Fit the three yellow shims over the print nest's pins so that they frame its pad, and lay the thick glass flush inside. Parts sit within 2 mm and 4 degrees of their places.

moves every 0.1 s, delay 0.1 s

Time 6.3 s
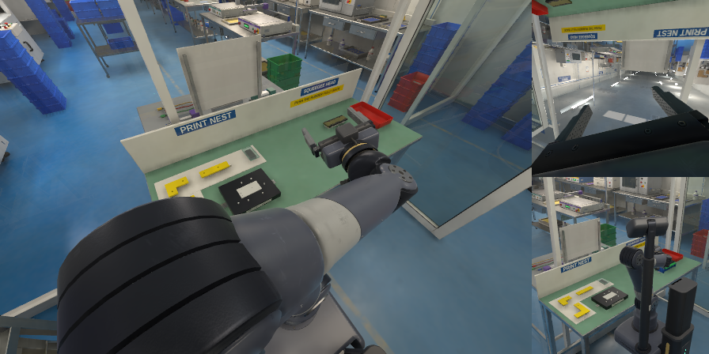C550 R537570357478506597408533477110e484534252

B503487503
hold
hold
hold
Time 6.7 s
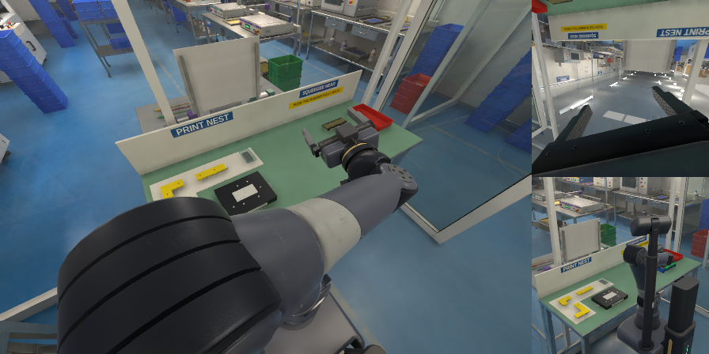C550 R537570357478506597409533477110e485533254

hold
R497505503498498501500
R491510506495496501500
R485518510491493501500
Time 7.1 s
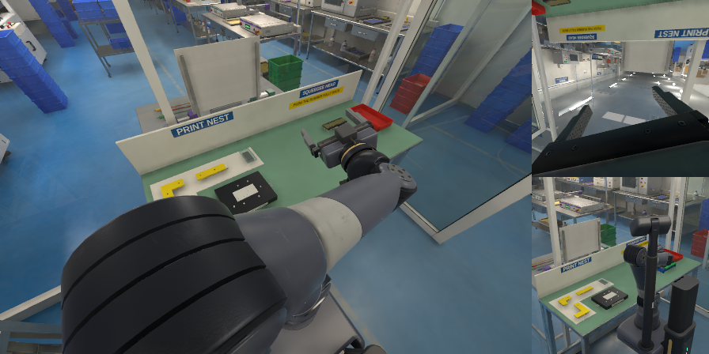C550 R536571358476508597409532475110e486533254

R478526514487490502500
R472535516483487502500
R467541517480485501495
R464544515479485500500
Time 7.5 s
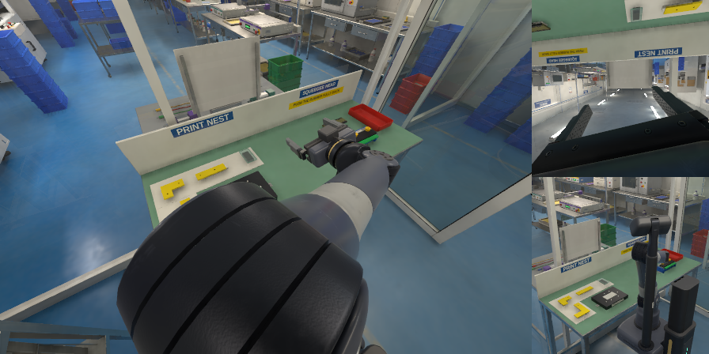C550 R525584364460528587414522454110e496530254

R463544512480485498492
R462544508481484495500
R462544505482484494493
R460544502483484492500
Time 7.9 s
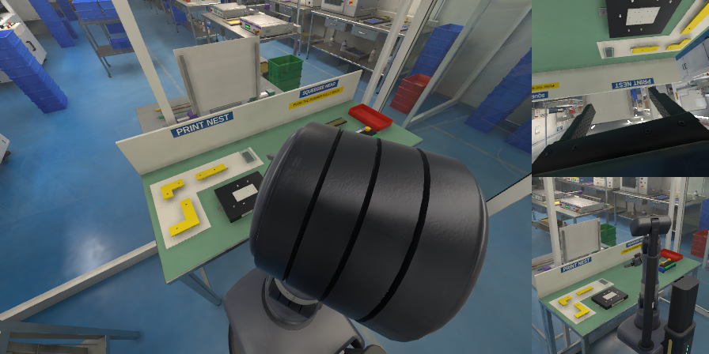C550 R507604369444554563429509430094e510527264

R460543500484485490493
R460543497486485489500
R460543495488484488493
R460541493490483487500
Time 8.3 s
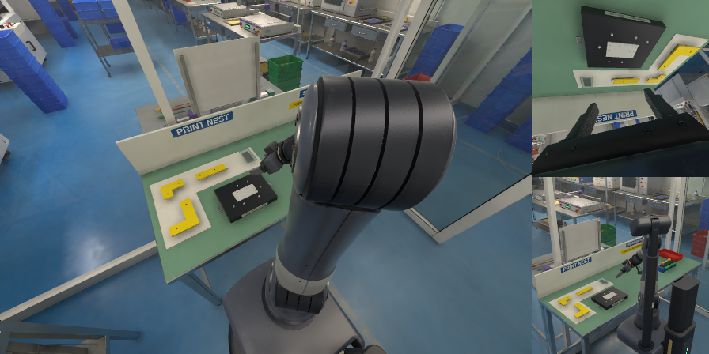C550 R489624368443574535449500414080e516526280

R460540491492483486493
R460538489494483485500
R459534487496482485495
R456526483498481485500
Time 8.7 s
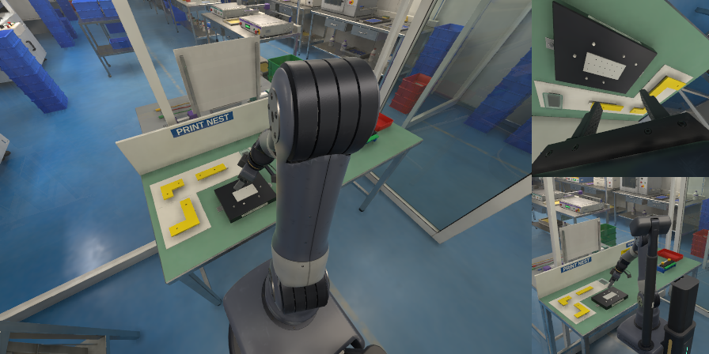C550 R471642363455589512473499404066e512528296

R454517480500480486500
R454508477505479488500
R454502474509478490500
R455503471510479493500
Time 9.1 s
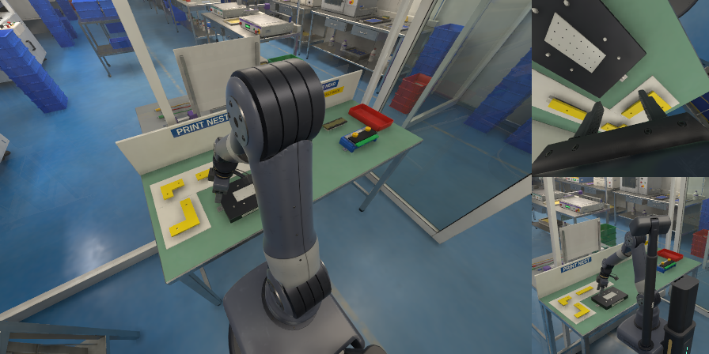C550 R450649353472596504504506400065e500531301

R455508469511480496500
R458510469510481498500
R464510471509483500500
R471509475507486501500
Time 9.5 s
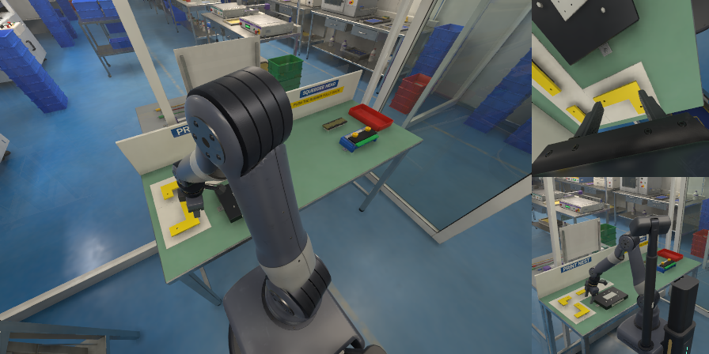C550 R431652340476596512535520408065e491532297

R478507479505489501500
R486506486503493501500
R492506491502496501500
R497503496501498501500
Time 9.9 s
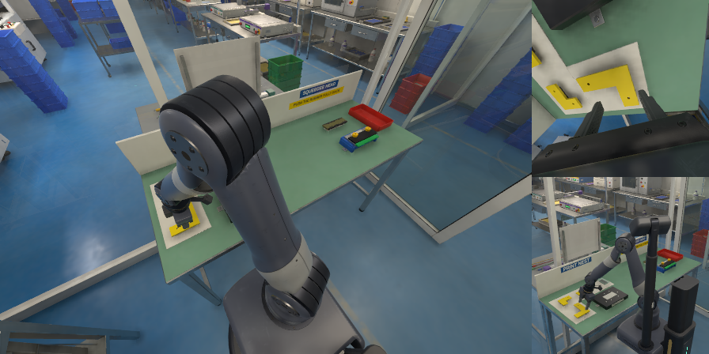C550 R422656332474595516547527416065e485533295

R500500499
hold
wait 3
R501499501
hold
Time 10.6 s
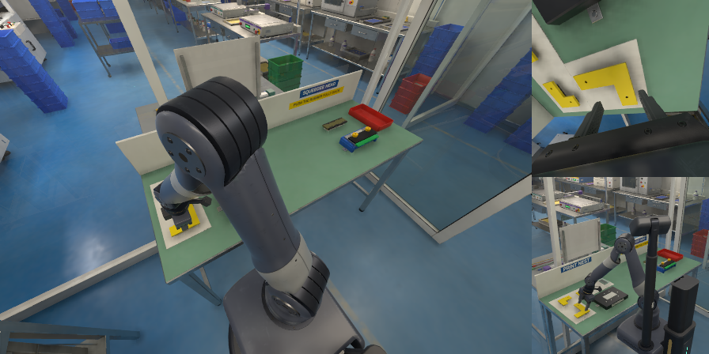C550 R422657331473595516548528417065e484534294

R501499500
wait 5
R499503500499500499500
R498506501498500496500
R497510501496500492500
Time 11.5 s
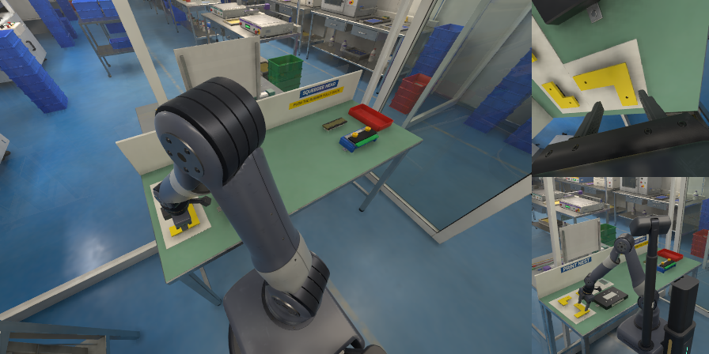C550 R421657331474595515548526416065e483534295

R497512500493500489500
R497512500492500488500
R498512500493500488500
R499512500494500490500
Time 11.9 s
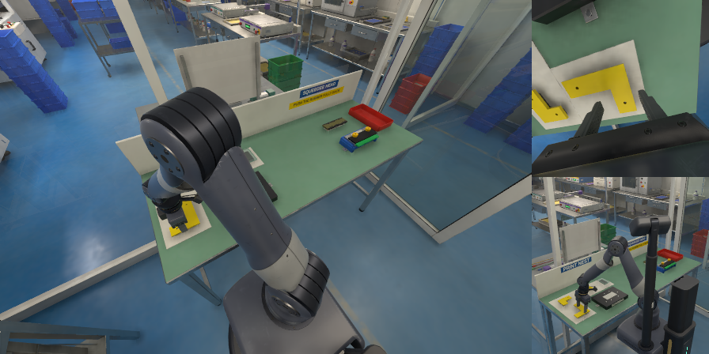C550 R420662331488599507551512415065e476539299

R500511500495500492492
R501511500
R501510500499500499487
R501507500
